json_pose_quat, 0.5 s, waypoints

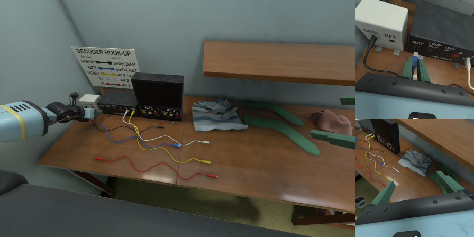R 407 -308 365, 69 40 -60, 68 -65 34, 110. L 605 553 63, 72 1 -70, 2 -100 0, 14. Base. Head 9 47. Camera 167 12 563, 68 10 -73, 15 -99 0
{"right": {"position": [0.407, -0.308, 0.365], "rotation": [0.019, -0.792, -0.416, -0.447], "gripper": 0.110}, "left": {"position": [0.605, 0.553, 0.063], "rotation": [0.003, -0.921, -0.009, -0.388], "gripper": 0.014}, "base": [0.000, 0.000, 0.000], "head": [0.151, 0.819]}

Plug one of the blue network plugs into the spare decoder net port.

{"left": {"position": [0.613, 0.553, 0.064], "rotation": [0.005, -0.920, -0.003, -0.392], "gripper": 0.000}}
